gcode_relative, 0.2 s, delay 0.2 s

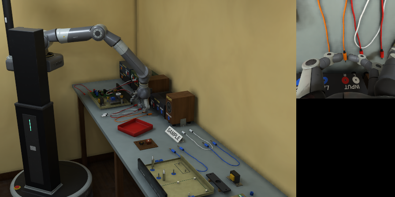R 264 -634 831, 7 8 -99, 66 75 10, 14, tips 0 -20 158, 30 125 157, 0 17 160, -30 124 157. Base. Camera -2004 -1590 1860, 87 35 -36, 37 -93 0

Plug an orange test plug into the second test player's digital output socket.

G91 G1 X-0.5 Y0.1 Z-7.2 A0.0 B0.0 C0.0 S3.5
M100 (thumb) 0.0 2.5 0.0
M100 (middle) 0.0 -2.6 0.0
